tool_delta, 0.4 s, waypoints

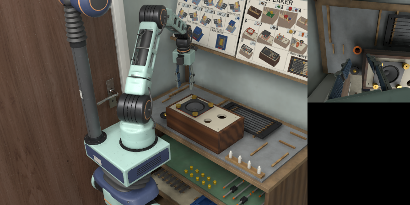R 89 924 1728, 0 100 -1, 87 0 -49, 58. Base. Camera 1090, -4 51 86, 100 7 0

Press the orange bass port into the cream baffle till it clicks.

R513497555500500479500 B500500500
